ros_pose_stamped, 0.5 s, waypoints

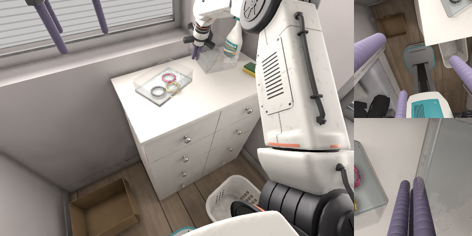R 782 -506 87, 25 -5 -97, 74 -64 22, 9. L 593 -25 372, 0 0 -100, 0 -100 0, 116. Camera 125 -40 547, 57 -31 -76, -48 -88 0
right_pose: {position: {x: 0.7819, y: -0.5063, z: 0.0867}, orientation: {x: 0.899, y: 0.418, z: 0.103, w: 0.076}}
right_gripper: {position: 0.0089}
left_pose: {position: {x: 0.5925, y: -0.0248, z: 0.3720}, orientation: {x: -1.000, y: 0.001, z: 0.001, w: 0.001}}
left_gripper: {position: 0.1160}

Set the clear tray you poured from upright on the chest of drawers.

right_pose: {position: {x: 0.7927, y: -0.5152, z: 0.0327}, orientation: {x: 0.903, y: 0.406, z: 0.110, w: 0.081}}
right_gripper: {position: 0.0000}
left_pose: {position: {x: 0.5925, y: -0.0241, z: 0.3720}, orientation: {x: -1.000, y: 0.001, z: 0.000, w: 0.001}}
